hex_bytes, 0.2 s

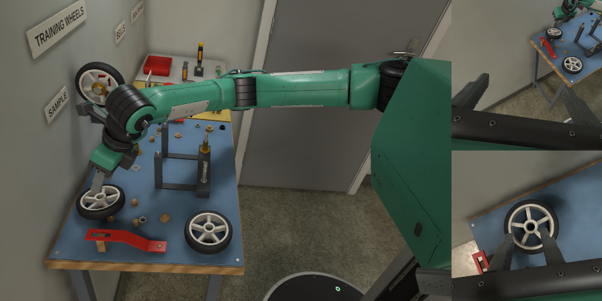R -218 493 488, -36 93 0, 18 8 98, 40. L 171 205 81, -72 59 37, 56 18 81, 110. Base. Camera 1413, 8 61 79, 99 -13 0

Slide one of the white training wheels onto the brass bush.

7F18008368088097EAA39802804800800800800000800800800
